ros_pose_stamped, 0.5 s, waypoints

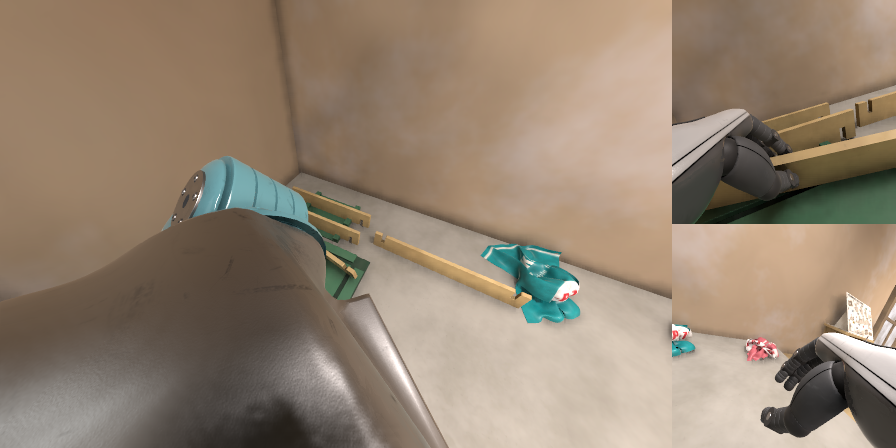R 491 -270 155, 39 40 -83, 92 -9 39, 34, tips 15 22 124, 21 71 125, 4 71 125. L 143 552 39, 56 -23 -79, -71 -63 -32, 6, tips 12 -37 124, 23 -56 125, 2 -60 128. Base. Head 69 48. Camera 82 74 607, 24 63 -74, 93 -36 0
right_pose: {position: {x: 0.4907, y: -0.2704, z: 0.1547}, orientation: {x: -0.679, y: -0.674, z: -0.292, w: 0.006}}
right_gripper: {position: 0.0339}
right_thumb: {thumb_x: 0.0151, thumb_y: 0.0222, thumb_z: 0.1240}
right_index: {index_x: 0.0211, index_y: 0.0711, index_z: 0.1252}
right_middle: {middle_x: 0.0042, middle_y: 0.0710, middle_z: 0.1248}
left_pose: {position: {x: 0.1431, y: 0.5517, z: 0.0393}, orientation: {x: -0.844, y: 0.431, z: -0.319, w: 0.028}}
left_gripper: {position: 0.0057}
left_thumb: {thumb_x: 0.0124, thumb_y: -0.0374, thumb_z: 0.1239}
left_index: {index_x: 0.0228, index_y: -0.0562, index_z: 0.1251}
left_middle: {middle_x: 0.0018, middle_y: -0.0599, middle_z: 0.1276}
base: {forward: 0.0000, left: 0.0000, turn_left: 0.000}
head: {pan: 1.202, tilt: 0.831}

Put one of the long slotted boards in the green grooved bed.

right_pose: {position: {x: 0.4907, y: -0.2704, z: 0.1546}, orientation: {x: -0.679, y: -0.674, z: -0.292, w: 0.006}}
right_gripper: {position: 0.0341}
right_thumb: {thumb_x: 0.0152, thumb_y: 0.0219, thumb_z: 0.1240}
right_index: {index_x: 0.0210, index_y: 0.0709, index_z: 0.1251}
right_middle: {middle_x: 0.0042, middle_y: 0.0712, middle_z: 0.1249}
left_pose: {position: {x: 0.1429, y: 0.5514, z: 0.0350}, orientation: {x: -0.855, y: 0.420, z: -0.305, w: -0.005}}
left_gripper: {position: 0.0000}
left_thumb: {thumb_x: 0.0194, thumb_y: -0.0734, thumb_z: 0.1049}
left_index: {index_x: 0.0195, index_y: -0.0332, index_z: 0.1129}
left_middle: {middle_x: 0.0048, middle_y: -0.0410, middle_z: 0.1175}
base: {forward: -0.0002, left: 0.0001, turn_left: 0.000}
